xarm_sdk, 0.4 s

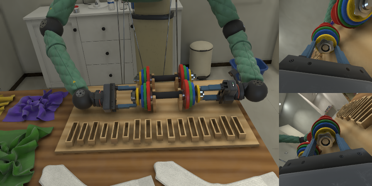R 720 140 75, -28 96 0, 77 22 -60, 64. L 641 407 75, 28 -96 0, -44 -13 -89, 64. Camera 1484 443 613, -79 -29 -54, -30 95 -7
right.set_servo_cartesian([720.0, 139.5, 75.3, -90.0, -53.0, 16.3])
right.set_gripper_position(494)
left.set_servo_cartesian([641.5, 407.2, 75.3, -89.7, -27.3, -164.0])
left.set_gripper_position(494)

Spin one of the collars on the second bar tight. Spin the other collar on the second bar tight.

right.set_servo_cartesian([720.0, 139.9, 75.3, 88.8, -76.1, -162.6])
left.set_servo_cartesian([641.8, 407.1, 75.2, -88.7, -80.2, -165.1])
